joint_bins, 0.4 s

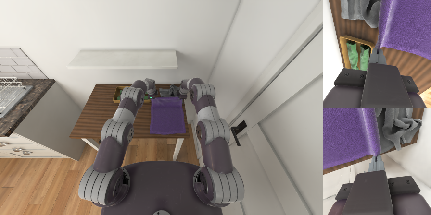R joints -3 68 1 60 -2 30 -86, 680 -159 128, 35 0 -94, 94 1 35, 3. L joints -11 72 0 52 -5 36 -75, 683 74 125, 33 -2 -94, -94 0 -33, 5. Torso joints 816. Base. Head 0 52. Camera 21 0 845, 61 0 -79, 0 -100 0

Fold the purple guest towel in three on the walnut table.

128 130 128 126 128 128 128 4 128 131 127 124 128 130 128 6 128 128 128 128 128 128
